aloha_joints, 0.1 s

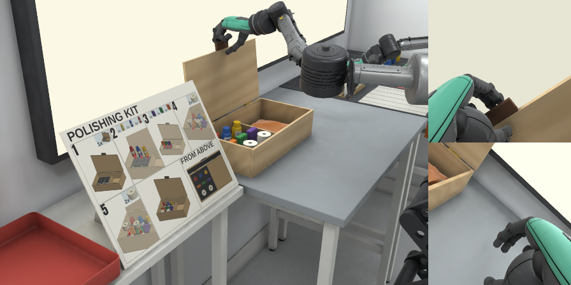R joints 47 78 -51 129 38 -55 56, 492 -251 905, 18 1 -98, 98 9 18, 45, tips 15 17 124, 24 77 125, 6 77 125, -10 40 66, -21 39 59. L joints 97 29 -80 80 30 -59 63, 738 90 1094, 52 0 -85, -85 0 -52, 22, tips 15 -30 124, 24 -67 125, 6 -66 125, -10 -40 65, -21 -39 59. Torso joints 235. Base. Camera -60 1272 1439, 52 -74 -42, -82 -58 0
[1.691, 0.503, -1.391, 1.393, 0.521, -1.025, 1.107, 0.23, 0.015, -0.030, 0.124, 0.024, -0.067, 0.125, 0.006, -0.066, 0.125, -0.010, -0.040, 0.065, -0.021, -0.039, 0.059, 0.828, 1.366, -0.895, 2.258, 0.671, -0.967, 0.974, 0.47, 0.015, 0.017, 0.124, 0.024, 0.077, 0.125, 0.006, 0.077, 0.125, -0.010, 0.040, 0.066, -0.021, 0.039, 0.059, 0.235, 0.000, 0.000, 0.000]

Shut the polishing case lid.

[1.715, 0.529, -1.416, 1.447, 0.528, -1.047, 1.134, 0.18, 0.015, -0.035, 0.123, 0.024, -0.064, 0.124, 0.006, -0.063, 0.124, -0.010, -0.041, 0.063, -0.021, -0.039, 0.057, 0.832, 1.369, -0.891, 2.262, 0.676, -0.970, 0.972, 0.47, 0.015, 0.017, 0.124, 0.024, 0.076, 0.125, 0.006, 0.077, 0.125, -0.010, 0.041, 0.066, -0.021, 0.039, 0.059, 0.233, 0.000, 0.000, 0.000]
